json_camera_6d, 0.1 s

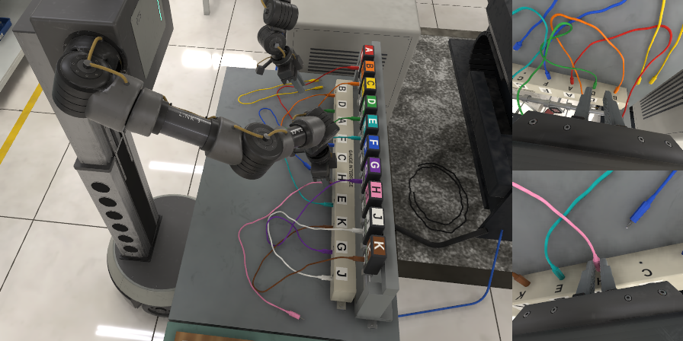R 217 32 1382, 29 60 75, 11 -80 59, 11. L 150 -281 1498, 50 56 67, 11 -80 59, 22. Base. Camera 1178, 1 -59 -81
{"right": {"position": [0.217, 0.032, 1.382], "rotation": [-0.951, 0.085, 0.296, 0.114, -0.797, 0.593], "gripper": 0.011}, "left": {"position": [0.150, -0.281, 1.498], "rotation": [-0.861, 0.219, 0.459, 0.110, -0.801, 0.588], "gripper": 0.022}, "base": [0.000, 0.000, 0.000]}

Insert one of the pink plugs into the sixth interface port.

{"right": {"position": [0.233, 0.032, 1.380], "rotation": [-0.944, 0.090, 0.318, 0.122, -0.798, 0.590], "gripper": 0.000}, "left": {"position": [0.151, -0.281, 1.498], "rotation": [-0.862, 0.218, 0.458, 0.110, -0.801, 0.588], "gripper": 0.022}, "base": [0.000, 0.000, 0.000]}
